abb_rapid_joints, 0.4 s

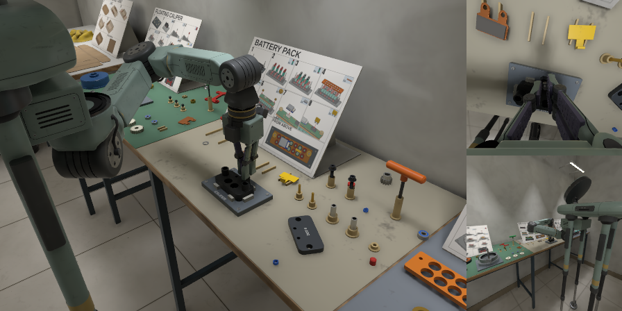R joints -50 100 74 132 72 95 -97, 549 -103 57, 2 1 -100, 22 -98 -1, 9. Torso joints 588. Base. Camera 89 -738 572, 48 71 -52, 81 -58 -5
MoveAbsJ [-50.0,100.3,73.5,132.3,72.2,95.4,-97.3], vmax, fine, tool0;
g_MoveTo 9.3;
Set_torso [587.6];
Set_base [0.0,0.0,0.0];

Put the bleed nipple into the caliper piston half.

MoveAbsJ [-49.8,96.8,72.3,132.5,73.8,97.8,-43.5], vmax, fine, tool0;
g_MoveTo 6.3;
Set_base [-0.1,0.0,0.0];
